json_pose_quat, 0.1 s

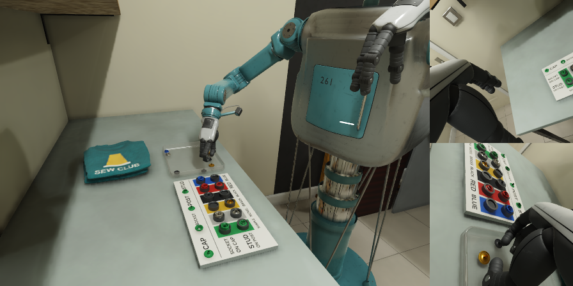R 453 -214 29, 3 3 -100, 78 62 4, 13, tips 17 27 106, 17 66 108, 6 43 74. L 398 222 350, 0 0 -100, -100 0 0, 96, tips 15 12 123, 21 -106 124, 4 -106 125. Base. Camera 866 431 429, -51 -76 -41, -83 56 0
{"right": {"position": [0.453, -0.214, 0.029], "rotation": [0.008, 0.436, 0.900, 0.018], "gripper": 0.013, "thumb": [0.017, 0.027, 0.106], "index": [0.017, 0.066, 0.108], "middle": [0.006, 0.043, 0.074]}, "left": {"position": [0.398, 0.222, 0.350], "rotation": [0.000, 0.707, -0.707, 0.000], "gripper": 0.096, "thumb": [0.015, 0.012, 0.123], "index": [0.021, -0.106, 0.124], "middle": [0.004, -0.106, 0.125]}, "base": [0.000, 0.000, 0.000]}

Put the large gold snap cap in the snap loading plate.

{"right": {"position": [0.451, -0.212, 0.022], "gripper": 0.007, "thumb": [0.018, 0.032, 0.106], "index": [0.018, 0.060, 0.108], "middle": [0.006, 0.044, 0.073]}, "left": {"position": [0.398, 0.222, 0.349]}}
